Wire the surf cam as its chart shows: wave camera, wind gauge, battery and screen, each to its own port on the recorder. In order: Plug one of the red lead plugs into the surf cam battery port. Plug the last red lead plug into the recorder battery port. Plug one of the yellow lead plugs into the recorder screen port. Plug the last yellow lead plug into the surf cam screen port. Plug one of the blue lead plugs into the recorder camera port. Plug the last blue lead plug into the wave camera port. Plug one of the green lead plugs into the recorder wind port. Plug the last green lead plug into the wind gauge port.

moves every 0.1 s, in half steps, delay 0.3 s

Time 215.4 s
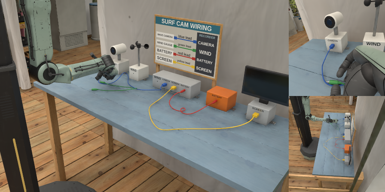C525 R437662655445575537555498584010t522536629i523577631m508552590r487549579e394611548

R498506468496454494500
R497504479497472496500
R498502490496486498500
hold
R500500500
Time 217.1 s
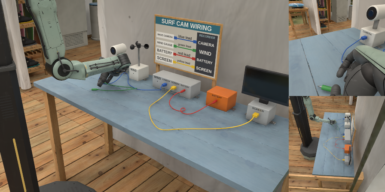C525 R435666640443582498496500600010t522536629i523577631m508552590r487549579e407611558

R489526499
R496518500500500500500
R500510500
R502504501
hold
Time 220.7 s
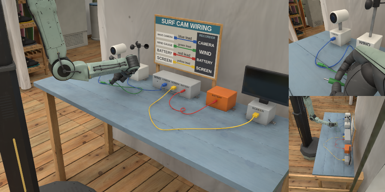C525 R459660636440578520531499595000t522542629i525566631m508554576r487552567e409611557

R533504492496552494500
R529504492495552493500
R528506494494552495500
R527506495494552495500
R527504495494552495500
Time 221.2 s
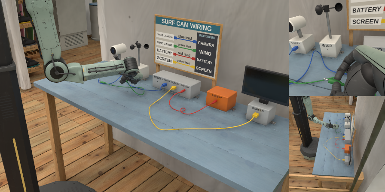C525 R475659633455577545571500571000t522542629i525566632m508554576r487552567e404611554

R527504495496550496500
R524504496496546496500
R520504496495542497500
R519502498495540497500
R521502499495538497500
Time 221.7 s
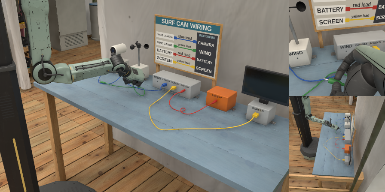C525 R485661632482581556595501530000t522542629i525566632m508554576r487552567e392611549

R520502501495536497500
R520504501494536499500
R521504499494538499500
R522502500496540500500
R525502499495544502500
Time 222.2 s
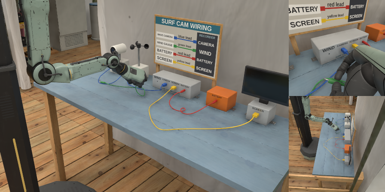C525 R491661631504584555600500493000t522542629i525566632m508554576r487552567e390611546

R530504499492548503500
R532504503492550503500
R532506503494550504500
R533508510494542504500
R535508520496532503500
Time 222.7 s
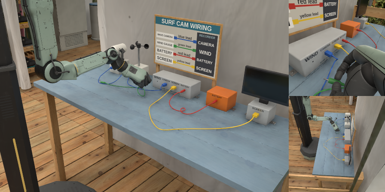C525 R500662630524586544588500453000t522542629i525566632m508554576r487552567e398611552

R536508527496520503500
R532510529
R523506525
R514502516500500500500
R505500507t502510495m500501499
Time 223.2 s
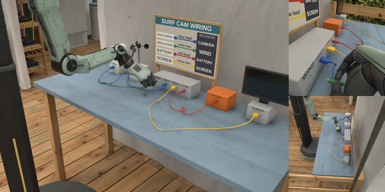C525 R510665635534588533570500428000t522542629i525566632m508554576r487552567e411609568

Rt502507497i501492496
Rt501505498i500494497
hold
R502500501t501505497
Rt501506497
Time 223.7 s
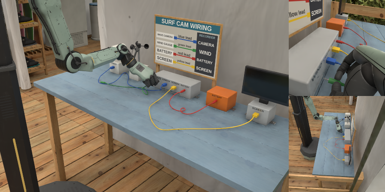C525 R512665638534588532570500428000t523542629i525566632m508554575r487552567e415608572

R504500504
R510500507499498502500i501493496
R511500510
R507500508t501507497
R505500507
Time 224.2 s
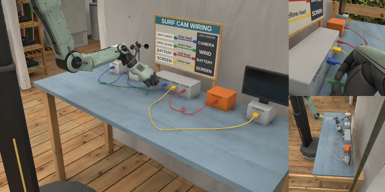C525 R513665638534588532570500428000t523542629i525566632m508555575r487552567e415608573

R505498507
R505498507i502492496
R505498507t501508496
R504498504
Rt501509496i501491495
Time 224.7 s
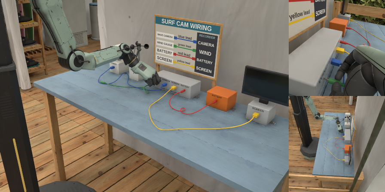C525 R515665640533589532570500429000t523542629i525566631m508555575r487552567e418607575

Rt502510495i501490494
Rt502511495i502489494
Rt503512494i503488493
hold
R504498506t503516491i502483489
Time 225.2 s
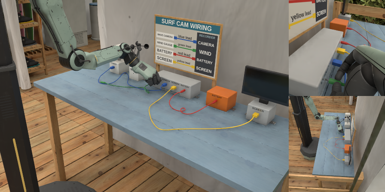C525 R516665641533589532570500429000t522542629i525566632m508555575r487552567e418606576

R504498511t503517491
R505498513t504518491i501482489
R507498513
R507498513
R509498513
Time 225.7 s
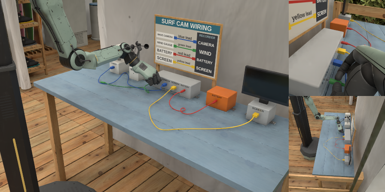C525 R516665642533589532570500429000t521542629i524566632m508555575r487552567e419606577

R510496516
R509496518
R509498518
hold
hold
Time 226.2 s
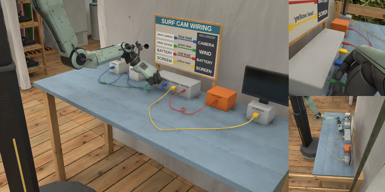C525 R517665643533589532570500428000t520543629i525567632m508555575r487552567e420605578

hold
hold
R504496509
R505496512
hold
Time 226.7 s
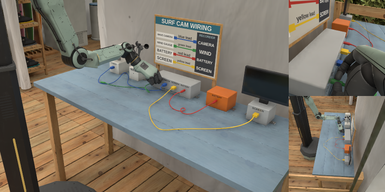C525 R518665644533589532570500429000t521543629i525567633m508555575r487552567e421605579

R507496513
R508496511
R509496513
R508496515
hold
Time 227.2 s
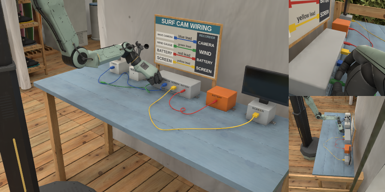C525 R518665644533589532570500429000t520543629i525567633m508555575r487552567e421605580

Rt507516491i504481487
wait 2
R505498507
R502500501
R500500500
R498500499
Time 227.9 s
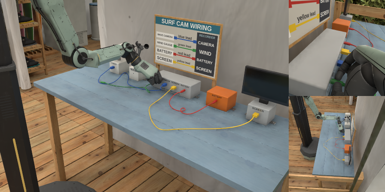C525 R518665644533589532570500429000t521543629i524567632m508555575r487552567e421605580

hold
Rt505515493i504483489
R500498500t504511495i503487492
Rt504507497i502490494r499500499
Rt503506497i501492495
Rt500502499i499497498r501500500
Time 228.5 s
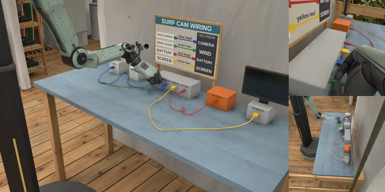C525 R518665644533589532570500429000t522543629i524567632m508555575r487552567e420605579

Rt499500500i499500500r501500501
Rt499500500i499501500
Rt500499500i500501500
Rt500499500i500501500
Rt500496500i500503500
Rt500494500i499509499m500499504r500498503
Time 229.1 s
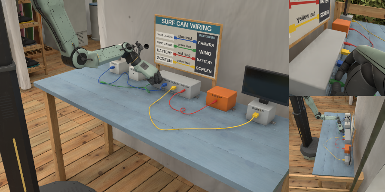C525 R518665644533589532570500429000t522542629i524568633m508555575r487552567e420605579

Rt500495499i499508498m500499507r500498506
Rt500498499i499504498m500500507r500499506
Rt500501500m500500507r500499507
Ri500499500m500499506r500499506
Rm500499505
Rr500499502
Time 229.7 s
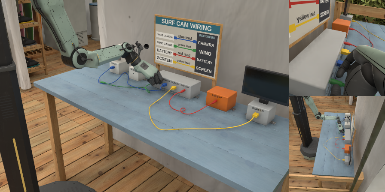C525 R518665644533589532570500429010t522536629i523576631m508554582r487550573e420605579

Rm500500502
R498500499t500498500i500502500
R494498495
R488494488i500501500
R478486476
R468480471500496500500
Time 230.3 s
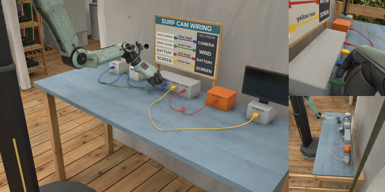C525 R518665644533589532570500429008t522537629i524576631m508552589r487548579e420605579

R453482472504486497500
R444486481507474495500
R438492498511458492500
R437498515516446490500
R436502522520442492500
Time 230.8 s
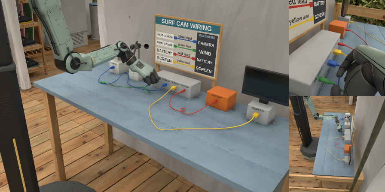C525 R510661638532588535574500432010t522535629i524577631m508553589r487548579e412609569

R437500523519442494500
R448500519518450495500
R461500516515460496500
R465500516513464497500
R465500516511464501500
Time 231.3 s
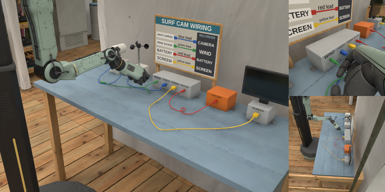C525 R492660642515580558597501474010t522535629i524577631m508553589r487548579e396611549

R465502516508464502500
R462504517504464500500
R462504519502462501500
R457506523498458499500
R451508527496452498500
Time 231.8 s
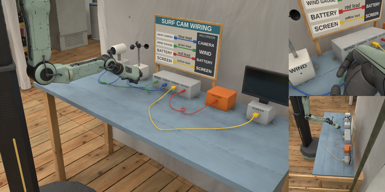C525 R481660647493574567600500510010t522535629i524577631m508553589r487548579e391611545

R445510531495446497500
R440510535493440496500
R437510536493438496500
R438510534494440495500
R448508528496450496500
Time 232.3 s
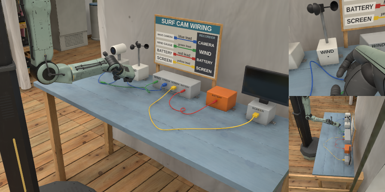C525 R466662653468576557587499550010t522535629i524577631m508553589r487548579e394611549

R463506520496466498500
R481502511498480499500
R493500505
R499500502
hold
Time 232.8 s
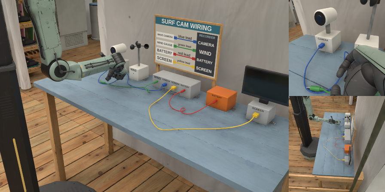C525 R451665660450581532554500584010t522535629i524577631m508553589r487548579e403611556

hold
R494502504498500499500
R482508509496498496500
R468514515496498491500
R455518522495496488500
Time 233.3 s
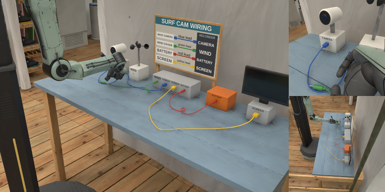C525 R450665660449581530551500586010t522535629i524577631m508552589r487548579e404611557

R456524521494496490500
R468528515496498494500
R482528509499500497500
R491522504
R497512501
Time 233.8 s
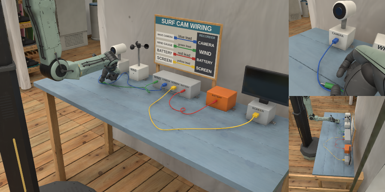C525 R440670665455586524548501588010t522535629i524577631m508553589r487548579e402611556

R500504500
R504500506
R508500515
R511500519
R511500519
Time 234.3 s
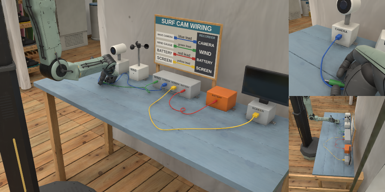C525 R439674666456586524548500588010t522535629i524577631m508553589r487548579e402611556

R507500513
hold
hold
R502502496
R502506496t500502500i500498500
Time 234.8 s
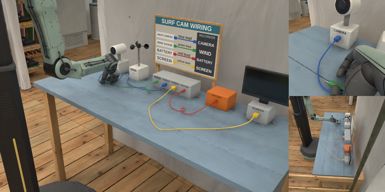C525 R441674670456586524548500588010t522535629i524577631m508553589r487548579e405611560

Rt500505500i500495500
hold
Ri501495500
Ri501495500
Ri501495500
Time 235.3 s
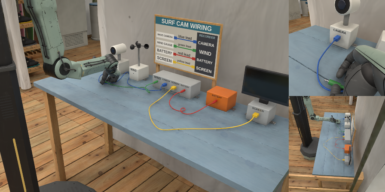C525 R441675670456586524548500587007t523538629i524574631m508552589r487548579e404611560

Rt499503500i500495500
Rt499504500i500495500
Rt499505500i500495500
R502504501t500503498i501497498
Rt500508496i501493496m500500497r500501498
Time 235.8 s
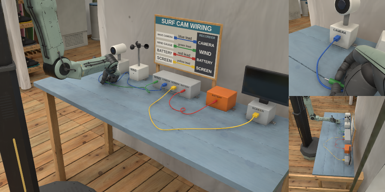C525 R441675670456586524548500587000t523540629i525566631m508552589r487548579e404611560

Rt501512494i503489493m500499496r500500496
Rt501513494i503488493m500500496
Rm500500496r500500497
Rm500500496r500500497
Ri495490494m500500496r500500497
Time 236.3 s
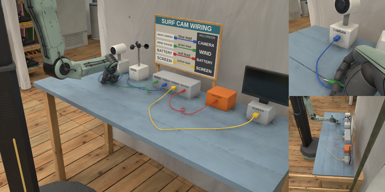C525 R441675670456586524548500587000t523541629i528565631m508552586r487549576e405611560

Rm500500496r500500497
Rm500500496r500501497
Rt502513494i501487492m500500496r500501497
Rm500501497r500501497
Rt501510495i501490493m500500501r499500500
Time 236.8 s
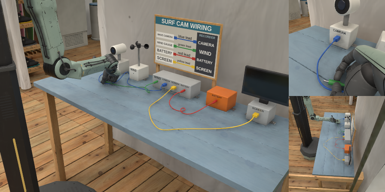C525 R441674670456586524548500587000t522541629i526566632m508552580r487549572e405611560

Rt500503498i498499496m500500507r500499505
Rt500496500i498508498m500499511r500499507
Rt500495501i498510499m500500510r500499507
Rt500494501i498510500r500500507
Rt500495501i499504500r500500506
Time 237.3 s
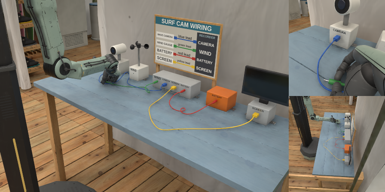C525 R441675670456586524548500587000t522542628i525567631m508552582r487549572e405611560

Rt500495501r500501504
hold
R498500499497496496500
R496500498496490491500t501496501
R496500498497490492500t500502501i500496500r500500499
